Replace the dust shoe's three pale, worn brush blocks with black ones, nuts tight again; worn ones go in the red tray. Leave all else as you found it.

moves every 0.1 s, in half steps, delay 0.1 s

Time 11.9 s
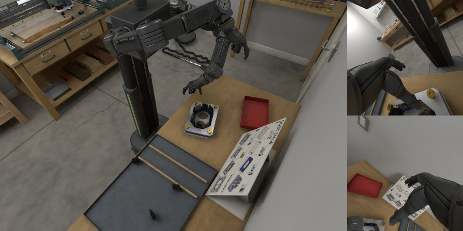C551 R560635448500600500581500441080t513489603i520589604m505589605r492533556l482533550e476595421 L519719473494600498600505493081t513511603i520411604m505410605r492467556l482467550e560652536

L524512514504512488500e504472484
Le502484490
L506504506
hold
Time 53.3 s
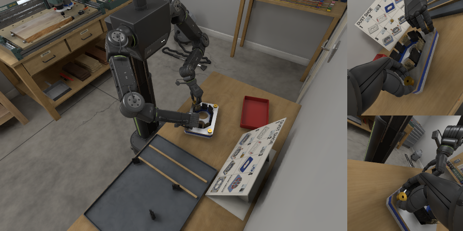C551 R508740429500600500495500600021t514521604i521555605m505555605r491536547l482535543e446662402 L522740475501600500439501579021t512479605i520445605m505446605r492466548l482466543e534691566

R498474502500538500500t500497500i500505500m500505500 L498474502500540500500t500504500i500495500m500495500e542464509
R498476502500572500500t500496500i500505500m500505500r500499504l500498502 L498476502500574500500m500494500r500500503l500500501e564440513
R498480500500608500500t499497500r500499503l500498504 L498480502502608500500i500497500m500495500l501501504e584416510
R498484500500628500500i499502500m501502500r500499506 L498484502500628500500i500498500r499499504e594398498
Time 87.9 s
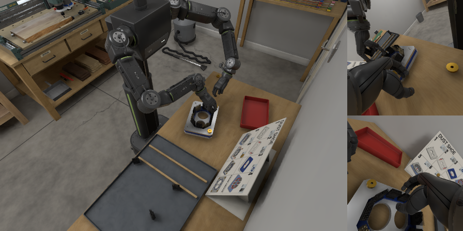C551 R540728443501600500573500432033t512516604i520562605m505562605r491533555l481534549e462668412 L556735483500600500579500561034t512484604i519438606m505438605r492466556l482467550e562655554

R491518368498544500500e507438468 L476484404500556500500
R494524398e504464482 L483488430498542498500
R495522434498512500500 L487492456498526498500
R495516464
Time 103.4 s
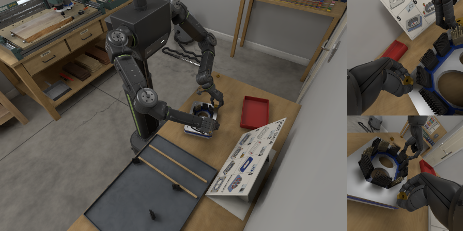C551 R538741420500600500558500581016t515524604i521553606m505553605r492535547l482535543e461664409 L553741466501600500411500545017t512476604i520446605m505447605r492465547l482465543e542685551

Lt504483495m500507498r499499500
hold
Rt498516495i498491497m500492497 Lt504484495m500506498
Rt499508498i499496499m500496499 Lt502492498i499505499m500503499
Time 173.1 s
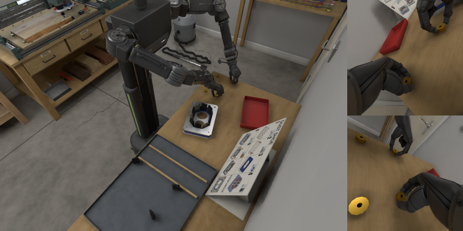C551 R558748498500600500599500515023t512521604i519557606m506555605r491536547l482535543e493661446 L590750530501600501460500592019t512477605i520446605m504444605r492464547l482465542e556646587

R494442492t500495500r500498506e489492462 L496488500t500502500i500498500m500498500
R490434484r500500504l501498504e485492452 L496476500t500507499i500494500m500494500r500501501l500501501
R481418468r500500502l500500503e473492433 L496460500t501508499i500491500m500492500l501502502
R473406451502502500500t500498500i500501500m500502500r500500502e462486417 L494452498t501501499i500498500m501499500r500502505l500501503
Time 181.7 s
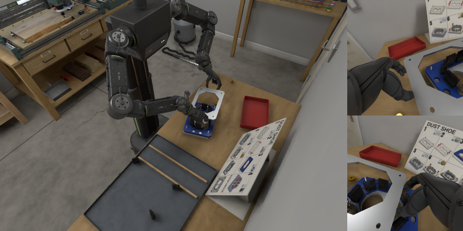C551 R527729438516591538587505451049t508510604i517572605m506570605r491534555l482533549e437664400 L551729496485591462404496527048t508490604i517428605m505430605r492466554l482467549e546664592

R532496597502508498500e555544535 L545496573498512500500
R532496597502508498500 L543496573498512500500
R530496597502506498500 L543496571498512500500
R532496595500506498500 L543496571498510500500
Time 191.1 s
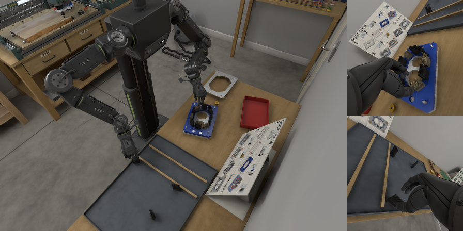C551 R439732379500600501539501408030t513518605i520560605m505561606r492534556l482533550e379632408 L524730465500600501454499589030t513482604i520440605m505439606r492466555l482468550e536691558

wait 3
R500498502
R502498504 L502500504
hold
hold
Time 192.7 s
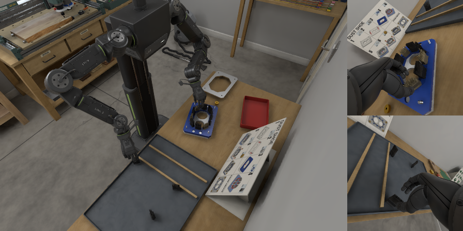C551 R439732379500600500539500408030t513518605i520560605m505561606r492534556l482533550e379632408 L524737465500600500454500589030t513482604i520440605m505440606r492466555l482468550e534692559

Lm500505500
Lt500496500i500504500m500504500
L500502502i500504500m500504500
Lt500497500m500505500
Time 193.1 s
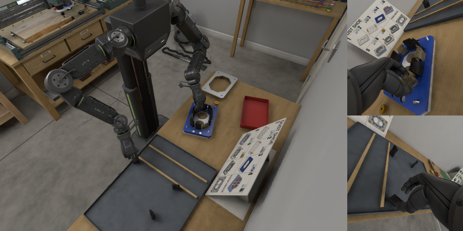C551 R439732379500600500539500408030t513518605i520560605m505561606r492534556l482533550e379632408 L524740465500600500454500589020t513477604i520444605m505446605r492466555l482468550e534692559

Lt500497500i500504500m500505500
Lt500497500i500504500m500505500
Lt500497500i500504500m500505500
Lt500496500i500504500m500505500
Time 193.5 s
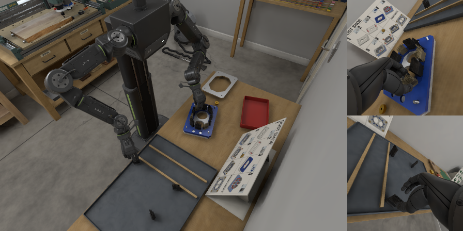C551 R439732379500600500539500408030t513518605i520560605m505561606r492534556l482533550e379632408 L524740465500600500454500589011t513474604i520449605m505452605r492466555l482468550e534692559

Lt500496500i500504500m500501500
L500492504t500501500i500504500
L500484504i500504500m500500499
L500474504t500497499i500500499m500503499
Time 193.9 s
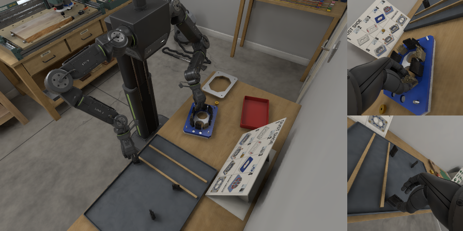C551 R439732379500600500539500408030t513518605i520560605m505561606r492534556l482533550e379632408 L524740465500600500454500589008t513474605i520453605m505453606r492466555l482468550e534692560

L500466502t500491498i499502499m500505498r500500499l500499499
L498450502t501489497i499503498m499506498r500500497l500500498
L498434502i499504499
L498426502r500500498l501500498
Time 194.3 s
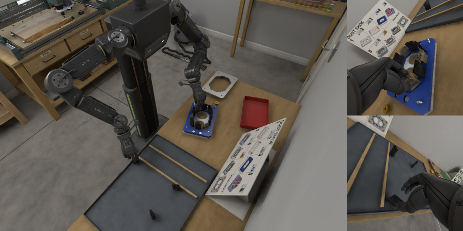C551 R439732379500600500539500408030t513518605i520560605m505561606r492534556l482533550e379632408 L524734465500600500454500589005t513472604i520453605m505454605r492466553l482467548e535691559

L500430504t500492498r500500498l501499498e522484490
L500450504i499505498r500500498
Lr500500498l500500498
hold
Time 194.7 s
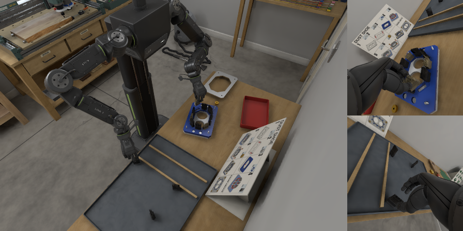C551 R439732379500600500539500408030t513518605i520560605m505561606r492534556l482533550e379632408 L524725465500600500454500589005t513472604i519454605m505455606r492466551l483466546e538689558

Li500503499r500500498l500500498
hold
hold
L518498500500496498500r500499499l500499499
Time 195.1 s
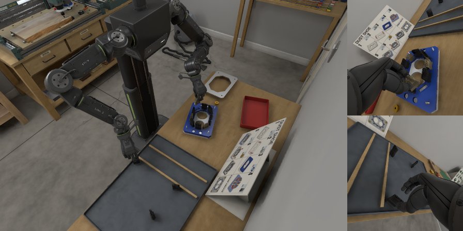C551 R439732379500600500539500408030t513518605i520560605m505561606r492534556l482533550e379632408 L524724465500600500454500589005t513472604i520453605m505455606r492466549l482467544e538689558

L540498495498492498500
L574498489498486498500
L606500484498480498500r499499499l500499499
L634498477496476498500
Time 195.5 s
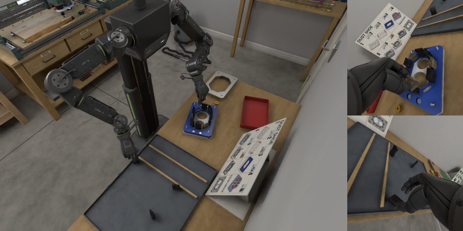C551 R439732379500600500539500408030t513518605i520560605m505561606r492534556l482533550e379632408 L531724464501600499450501587005t513472604i520453605m505455606r492465548l482466543e540688558

L654498475496470498500e530472481
L666496473494468498500
L671496471494466498500
L673496471496466496500
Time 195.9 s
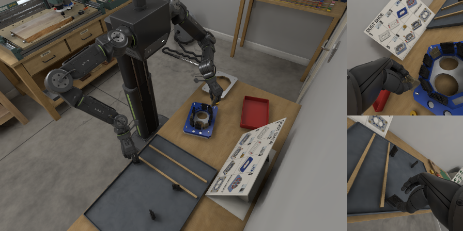C551 R439732379500600500539500408030t513518605i520560605m505561606r492534556l482533550e379632408 L554724460501600498438502578005t513472604i520453605m505455606r491465547l482465543e544684554

L673498471496466496500
L674500473496466494500
L668506473496468494500
L646528477496476496500
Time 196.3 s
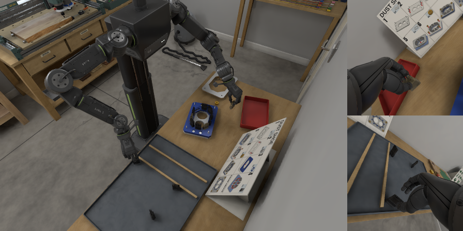C551 R439732379500600500539500408030t513518605i520560605m505561606r492534556l482533550e379632408 L581724455503600497425504566005t513472604i520453605m505455606r491465547l482465543e547680545

L616554482
L578572491498492496500
L544578495t499491497m500505497r500499499
L520568500
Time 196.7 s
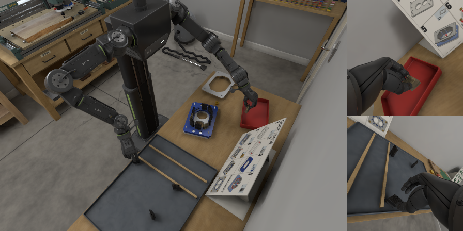C551 R439732379500600500539500408030t513518605i520560605m505561606r492534556l482533550e379632408 L599732451504600496420505559005t513472604i520453605m505455606r491465547l482465543e546678534

L506556502
L502540504
L500528502
L500516504
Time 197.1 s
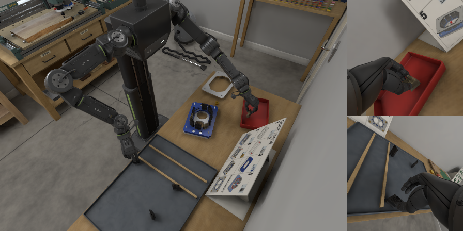C551 R439732379500600500539500408030t513518605i520560605m505561606r492534556l482533550e379632408 L601741451505600496419507559005t512472604i520453605m505454605r491464547l482465543e544679531

L498508502
hold
hold
hold
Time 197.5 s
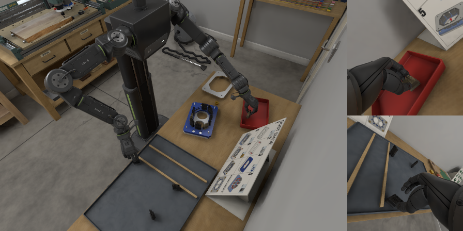C551 R439732379500600500539500408030t513518605i520560605m505561606r492534556l482533550e379632408 L601741451506600496420507559005t512471604i520453605m505454605r491464547l482465543e544679530

Lt500496499i499502499m500503499
Lt500500501i500500501m500501500
Lt500501500i500499500m500499500
L498502502t500501500i500498500m500498500
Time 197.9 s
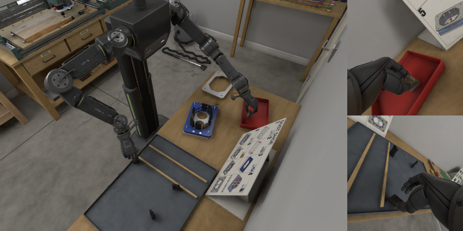C551 R439732379500600500539500408030t513518605i520560605m505561606r492534556l482533550e379632408 L601742451506600496419507559007t512473605i520453606m505454605r491464547l482465543e543679530

L498492502t500502499i500497499m500497500e508492502
L498480504t500502500i500497500m500497500e510490508
L498468504t500508500i500490500m500489500r500501503l500501503
L500460504t501509500i500488500m500487500
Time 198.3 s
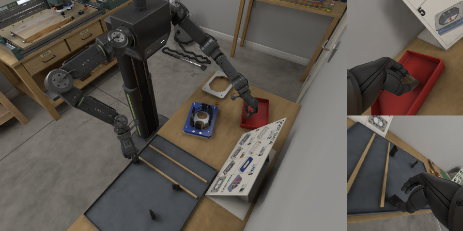C551 R439732379500600500539500408030t513518605i520560605m505561606r492534556l482533550e379632408 L600741451506600496419507559013t512475604i520450605m505450605r491464547l482465543e545678531

L500454502t501507500r500502506l501502505
L498448502r500501503l500500503
L486444498t500501500l500500502
L466442493500502502500t500499500i500501500m500501500r500500502l500500501
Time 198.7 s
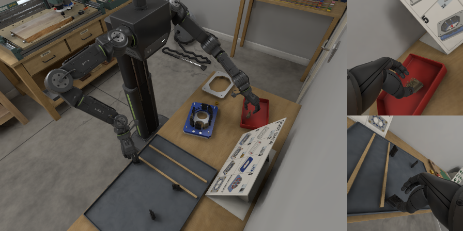C551 R439732379500600500539500408030t513518605i520560605m505561606r492534556l482533550e379632408 L600734451506600496419507559032t513483604i520439605m505438605r492466552l482466547e547677534

L432450481500510502500r500501502l500500501
L397460470502518502500r500500502l500500501
L367474461502526504500r500500502l500500501
L349486455504532504500e484518496
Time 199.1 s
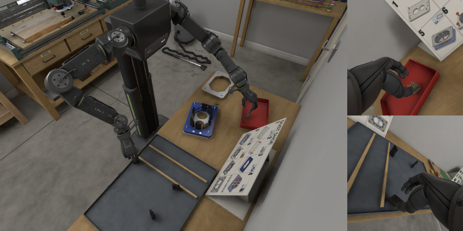C551 R439732379500600500539500408030t513518605i520560605m505561606r492534556l482533550e379632408 L590727448505600496423506563030t513482604i520440605m505439605r492466554l482466549e546678537

L339492451504536506500
L335496451504538506500l501501501
L333498451504540506500
L333500451504540506500
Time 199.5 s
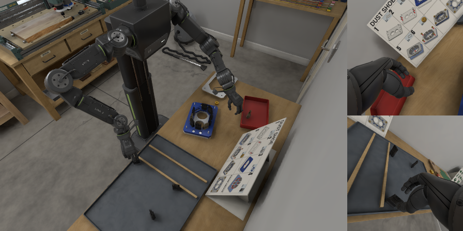C551 R439732379500600500539500408030t513518605i520560605m505561606r492534556l482533550e379632408 L566725440502600498435503576030t513482604i520440605m505440605r492466555l482467550e543681534

L341504453504536504500
L353512457504532504500
L381522464e465514459
L414530476
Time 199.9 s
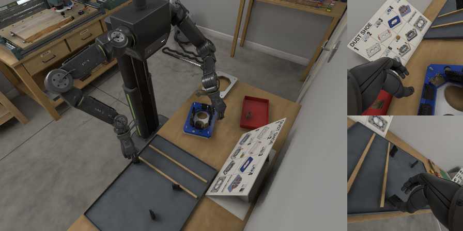C551 R439732379500600500539500408030t513518605i520560605m505561606r492534556l482533550e379632408 L542726432500600500451500587030t513482604i520440605m505440605r492466556l482467550e537684528

L450524487500506502500
L474514494
hold
L496502502
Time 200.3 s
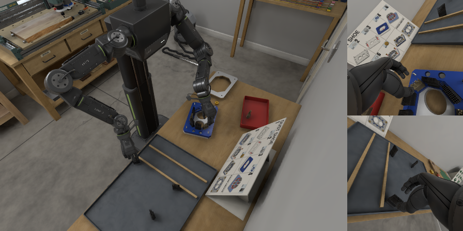C551 R439732379500600500539500408030t513518605i520560605m505561606r492534556l482533550e379632408 L534730430499600500454500589030t513482604i520440605m505440605r492466556l482467550e534686526

hold
hold
L500512504
L500524504
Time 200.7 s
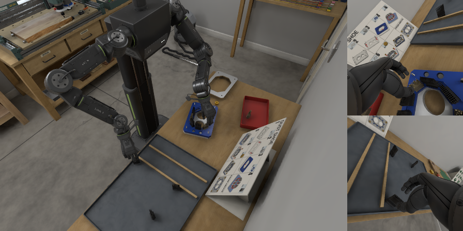C551 R439732379500600500539500408030t513518605i520560605m505561606r492534556l482533550e379632408 L533731430499600500454499589030t513482604i520440605m505440605r492466556l482467550e534686526

L500536504500500498500
L500540502
L500542502
L500538502t500498500i500502500m500503500
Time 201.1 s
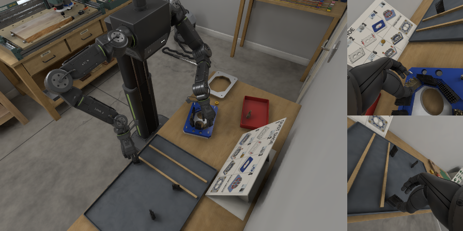C551 R439732379500600500539500408030t513518605i520560605m505561606r492534556l482533550e379632408 L534737430500600501454499589030t513482604i520440605m505440605r492466556l482467550e532687526

L498528502t500496500i500504500m500505500
Lt500496500
L498506502498498500500t500496500i500504500m500505500
Lt500496500i500504500m500505500
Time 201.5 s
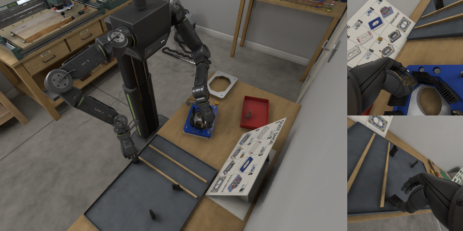C551 R439732379500600500539500408030t513518605i520560605m505561606r492534556l482533550e379632408 L533740429500600500454500589021t513478604i520444605m505445605r492466556l482467550e531688525

Lt500496500i500504500m500505500
Lt500496500i500504500m500505500
L500498504t500496500i500504500m500505500
Lt500496500i500504500m500505500
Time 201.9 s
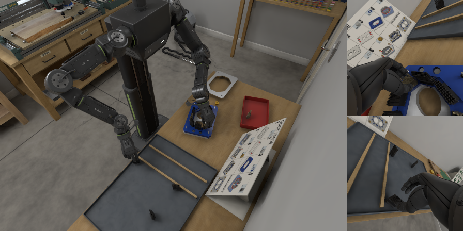C551 R439732379500600500539500408030t513518605i520560605m505561606r492534556l482533550e379632408 L533740429500600500453500588010t513473604i520449605m505451605r492466556l482467550e531688526

Lt500496500i500504500m500505500
Lt499501500i500504500m500500499
L500492502i500504500m500500499
L500484502t500498499i500502500m500502499
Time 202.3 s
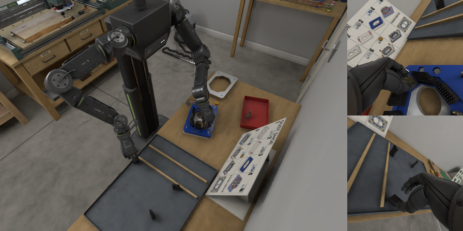C551 R439732379500600500539500408030t513518605i520560605m505561606r492534556l482533550e379632408 L533740430500600500453500588008t513473605i520453606m505452605r492466556l482467550e531688526

L500474502t500493498i499502499m500504499r500500499
L500466504t501488497i499503498m500506498r500500497l500500498
L500450504t501489497
L498434504i499504499l501500498
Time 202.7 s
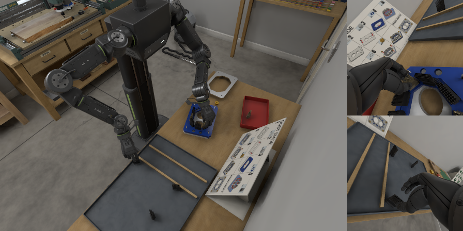C551 R439732379500600500539500408030t513518605i520560605m505561606r492534556l482533550e379632408 L534736430500600500453500588005t513471604i520453605m505453606r492467553l482467549e532687526

L500426502t500492497i499505498r500500498l501499498
L500430502r500500498
L500448502e516482494
Lt501491498i499504499r500500498l500500498
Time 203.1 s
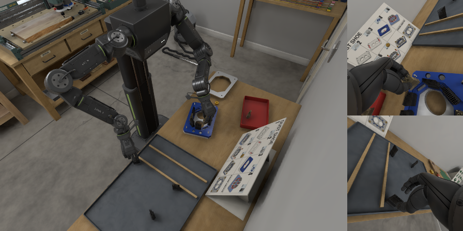C551 R439732379500600500539500408030t513518605i520560605m505561606r492534556l482533550e379632408 L534725430500600500453500588005t513471604i520453605m505454605r492466551l483466547e535685526

hold
hold
Lm499506497r500499498l500500498
hold
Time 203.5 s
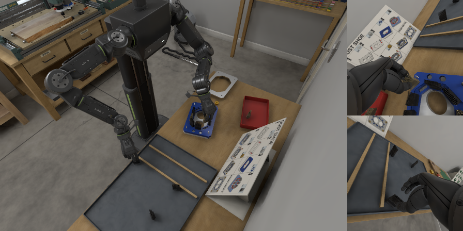C551 R439732379500600500539500408030t513518605i520560605m505561606r492534556l482533550e379632408 L534724429500600500453500588005t513471605i520453605m505454606r492466549l482466545e536684525

L502498504
L514498510500498500500
L532498519500494500500t500491497r500499499l500499500
L559500531500488500500
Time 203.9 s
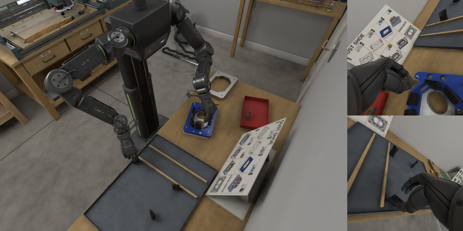C551 R439732379500600500539500408030t513518605i520560605m505561606r492534556l482533550e379632408 L535724430500600500453500588005t513471605i520453605m505454605r492465548l482466543e536684526

L583500542500484500500
L609500556500478498500
L627498564500474498500
L639498569500472498500e539480555
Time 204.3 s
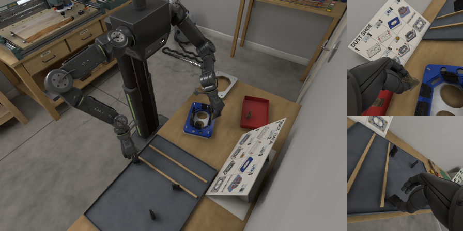C551 R439732379500600500539500408030t513518605i520560605m505561606r492534556l482533550e379632408 L550724437500600500444500583005t513471604i520453605m505454605r492465548l482466543e540683533

L645498571500472500500
L647498573500472498500
L647498573498470498500
L647496573498470498500
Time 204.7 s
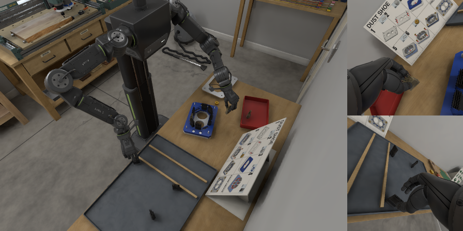C551 R439732379500600500539500408030t513518605i520560605m505561606r492534556l482533550e379632408 L572724448500600500432500573005t513471604i520453605m505454605r492465548l482466543e546680541

L647498573498470498500
L643508573500472498500
L637520569500476498500
L611542558500482500500
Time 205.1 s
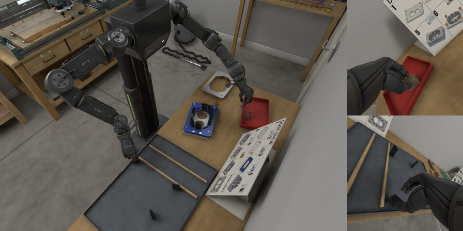C551 R439732379500600500539500408030t513518605i520560605m505561606r492534556l482533550e379632408 L595725459501600500422501562005t513471604i520453605m504454605r492465548l482466543e549677544

L583562542t499491497i500504498r499499499l500499499
L551572527
L526572516
L510560508500500498500
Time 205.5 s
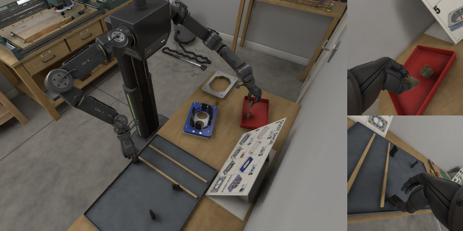C551 R439732379500600500539500408030t513518605i520560605m505561606r492534556l482533550e379632408 L606735464500600500419500559005t512471604i520453605m505454605r491464547l481465542e549677542

L502548504i499503499
L500534502
L498524502
L498514502
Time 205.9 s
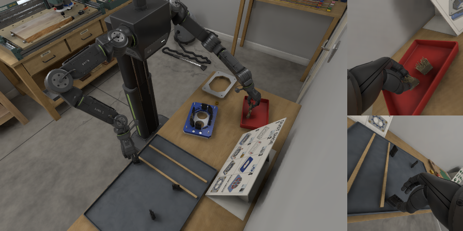C551 R439732379500600500539500408030t513518605i520560605m505561606r492534556l482533550e379632408 L606741464501600500419501559005t512471604i520453605m504454605r491464547l481465542e547678539

hold
hold
hold
hold
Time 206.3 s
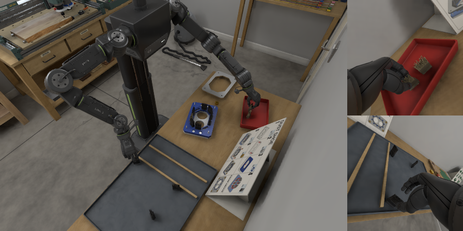C551 R439732379500600500539500408030t513518605i520560605m505561606r492534556l482533550e379632408 L606742464501600500419501559005t512471604i520453605m504454605r491464547l481465542e547678539

L500500504
Lt500496499i500501500m500503499
Lt500501500i500501500m500501500
Li500499500m500499500
Lt500501500i500498500m500498500
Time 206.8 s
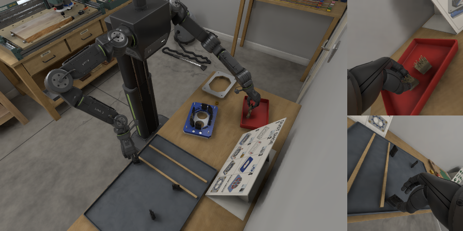C551 R439732379500600500539500408030t513518605i520560605m505561606r492534556l482533550e379632408 L606742464501600500419501559007t512473605i520453605m505454606r491464547l481465542e547678539

R500500502 L498494502t500502500i500497500m500497500
L498486502t500503500i500497500m500497500e508492506
L498476502t500508500i500492500m500490500r500501503l500501503
L500466504t500509500i500489500m500488500l500501502
